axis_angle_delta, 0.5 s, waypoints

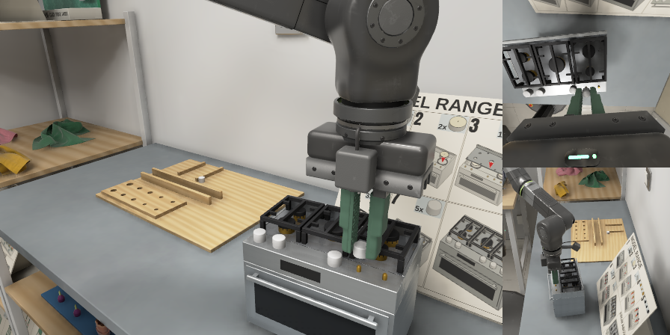R 371 -560 164, 0 1 -100, -6 -100 -1, 15. Base. Camera 5 -650 393, 80 49 -36, 51 -86 -4

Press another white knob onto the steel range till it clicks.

position: -0.2 -0.1 -0.8; rotation: -0.98 -0.19 0.05 0.3; gripper: 0.0
base: 0.0 0.0 0.0
